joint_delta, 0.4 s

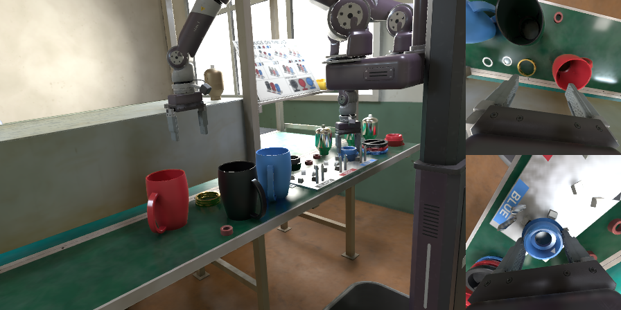R joints 12 66 33 95 -1 -14 26, 316 -243 806, -1 0 -100, 61 79 0, 72. L joints 42 44 24 75 0 37 -42, 402 499 1016, 0 0 -100, 0 100 0, 94. Torso joints 872. Base. Camera -446 1026 1197, 75 -61 -25, -65 -76 -9

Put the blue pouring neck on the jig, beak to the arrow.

R500503500497500500500517 L500501500499500501501500 B500500500
